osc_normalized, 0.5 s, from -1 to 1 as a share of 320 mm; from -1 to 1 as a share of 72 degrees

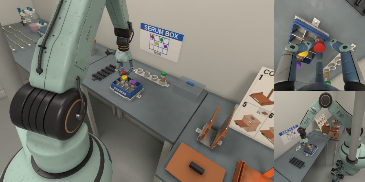R 404 296 85, -1 3 -100, 99 17 0, 27, tips 0 -22 147, 19 11 147, -18 11 147. Base. Camera -40 -302 601, 51 55 -67, 75 -66 3

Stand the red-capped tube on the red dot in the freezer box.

[0.000, -0.001, 0.047, 0.000, 0.000, 0.000, 0.40, 0.000, -0.030, 0.003, 0.024, 0.016, 0.003, -0.027, 0.015, 0.003, 0.000, 0.000, 0.000]
